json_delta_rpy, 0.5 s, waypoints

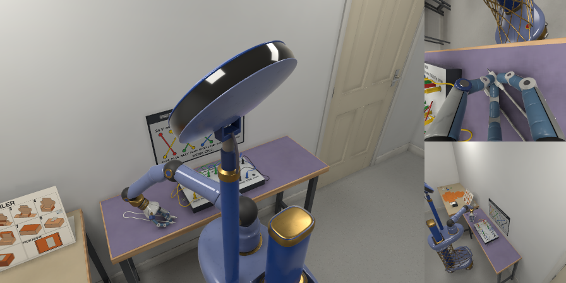R 457 170 16, -43 -51 -74, 48 56 -67, 8, tips 0 -10 146, 12 5 146, -12 5 146. Base. Camera -486 467 1157, 69 -44 -57, -57 -82 -6

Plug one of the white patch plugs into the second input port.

{"arm": {"position": {"x": -0.3, "y": -0.6, "z": 10.9}, "grip": 0.00, "thumb": {"thumb_x": 0.0, "thumb_y": 4.4, "thumb_z": -2.0}, "index": {"index_x": -6.8, "index_y": -1.7, "index_z": -3.0}, "middle": {"middle_x": 7.4, "middle_y": -2.1, "middle_z": -3.2}}, "base": {"forward": 0.1, "left": 0.4, "turn_left": 0.0}}
